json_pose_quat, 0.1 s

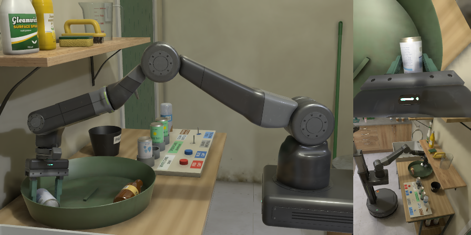R 776 176 31, 0 27 -96, 66 72 21, 57. Base. Camera 189 1131 538, 20 -95 -24, -98 -21 -1
{"arm": {"position": [0.776, 0.176, 0.031], "rotation": [0.049, -0.349, -0.927, -0.129], "gripper": 0.057}, "base": [0.000, 0.000, 0.000]}

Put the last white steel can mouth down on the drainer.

{"arm": {"position": [0.776, 0.177, 0.031], "gripper": 0.047}}
